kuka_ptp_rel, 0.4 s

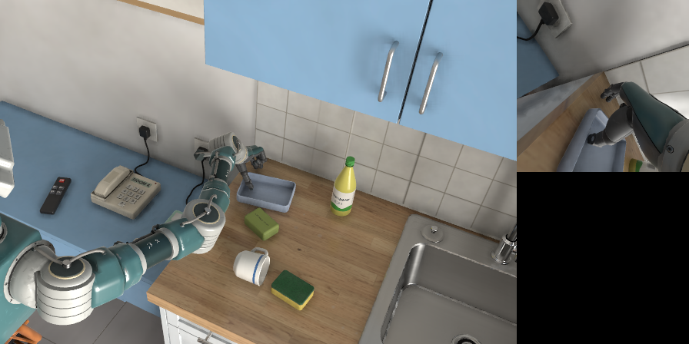R joints 73 19 -73 42 40 -53 12, 798 -197 932, 9 -39 -92, 97 23 0, 80, tips 15 -1 124, 24 94 125, 6 94 125, -10 40 66, -22 39 59. Torso joints 740. Camera -319 -710 2096, 67 30 -68, 44 -90 4

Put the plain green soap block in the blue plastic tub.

PTP_REL {A1 2.20, A2 2.35, A3 0.81, A4 5.81, A5 -1.29, A6 -6.90, A7 3.72}
